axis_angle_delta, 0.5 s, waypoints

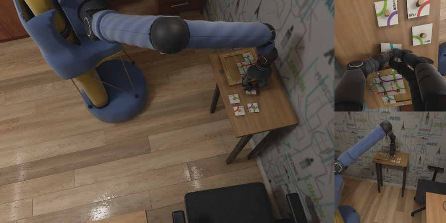R 628 -771 837, 1 0 -100, -84 54 -1, 0, tips 0 -13 176, 15 13 178, -15 7 176. Base. Camera 5 -1180 1994, 14 38 -91, 89 -45 -5

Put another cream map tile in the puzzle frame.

position: 1.3 4.6 2.0; rotation: 0.01 0.00 -1.00 40.0; gripper: 0.0; thumb: 0.0 0.5 -0.2; index: 0.0 -0.5 -0.2; middle: 0.0 0.1 0.0
base: 0.0 0.0 0.0
